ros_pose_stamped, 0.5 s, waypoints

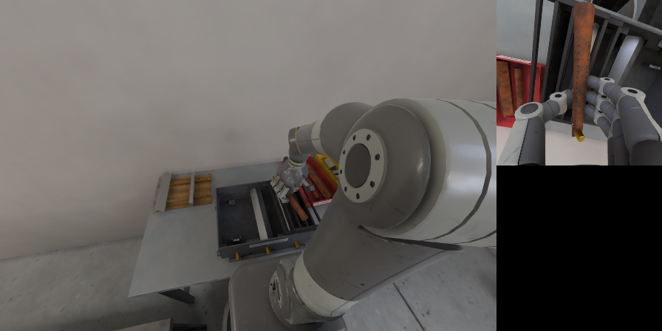R 399 -97 197, 0 1 -100, -22 97 1, 19, tips 0 -21 175, 30 20 178, 0 20 178, -30 20 178. Base. Camera 19 142 789, 68 -12 -72, -18 -98 0
pose: {position: {x: 0.3986, y: -0.0974, z: 0.1966}, orientation: {x: -0.113, y: 0.994, z: 0.003, w: 0.003}}
gripper: {position: 0.0185}
thumb: {thumb_x: 0.0000, thumb_y: -0.0213, thumb_z: 0.1747}
index: {index_x: 0.0303, index_y: 0.0204, index_z: 0.1777}
middle: {middle_x: 0.0000, middle_y: 0.0205, middle_z: 0.1779}
ring: {ring_x: -0.0303, ring_y: 0.0204, ring_z: 0.1782}
base: {forward: 0.0000, left: 0.0000, turn_left: 0.000}

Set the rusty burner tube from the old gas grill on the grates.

pose: {position: {x: 0.3983, y: -0.1556, z: 0.1944}, orientation: {x: -0.140, y: 0.990, z: -0.017, w: 0.002}}
gripper: {position: 0.0042}
thumb: {thumb_x: 0.0000, thumb_y: 0.0019, thumb_z: 0.1640}
index: {index_x: 0.0303, index_y: 0.0063, index_z: 0.1722}
middle: {middle_x: 0.0000, middle_y: 0.0064, middle_z: 0.1729}
ring: {ring_x: -0.0303, ring_y: 0.0054, ring_z: 0.1723}
base: {forward: -0.0001, left: 0.0000, turn_left: 0.000}
